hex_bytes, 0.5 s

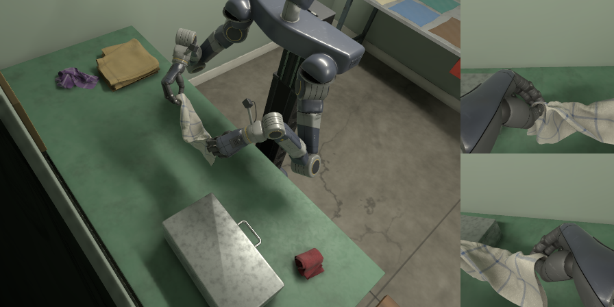R -106 926 916, 36 77 -53, -83 0 -56, 0, tips 16 48 121, 22 58 126, 4 54 124, -13 51 122, -28 53 109. L 27 930 732, -50 71 50, 71 0 71, 0, tips 15 -48 121, 21 -59 126, 5 -57 125, -13 -53 122, -27 -54 109. Base. Camera 2041, 8 80 59, 100 -10 0

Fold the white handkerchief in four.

8F678A76877650C894FFF8008008008008008008008008008008008008008008006F886F97B7E28E680DFFF800800800800800800800800800800800800800800800800800800
